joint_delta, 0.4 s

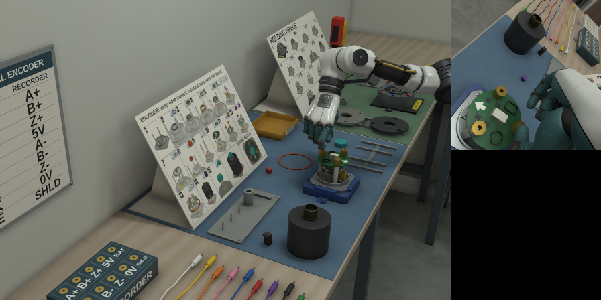R joints 28 32 83 56 -85 -43, 529 -373 122, -1 -1 -100, 74 68 -1, 13, tips 17 27 107, 17 67 108, 7 43 74, -10 40 66, -21 39 59. Torso joints 453. Base. Camera 1256 756 797, -33 -82 -46, -93 37 0

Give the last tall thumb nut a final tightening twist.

R625476284538390181499t499500500i500500500m500500500r500500500l500500499 B500500500
